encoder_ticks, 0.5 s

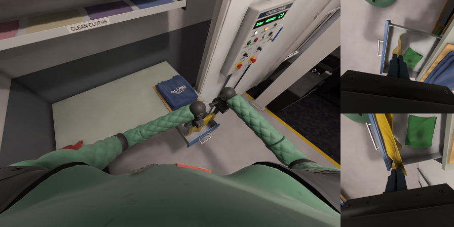R joints 9 45 -25 115 46 -99 94, 589 -350 929, -1 1 -100, 85 53 0, 3. L joints 27 10 -66 114 30 -108 17, 476 -166 955, 4 -8 -100, 85 53 0, 2. Torso joints 921. Base. Head 0 58. Camera 130 -6 1665, 52 0 -85, 0 -100 0
2149,2564,1765,3362,2572,923,3115,3,2355,2166,1300,3346,2386,817,2245,2,921,0,0,2048,2047,2708

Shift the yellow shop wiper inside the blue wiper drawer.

2149,2564,1765,3362,2571,922,3115,0,2355,2166,1300,3346,2386,817,2245,0,921,0,0,2048,2046,2707
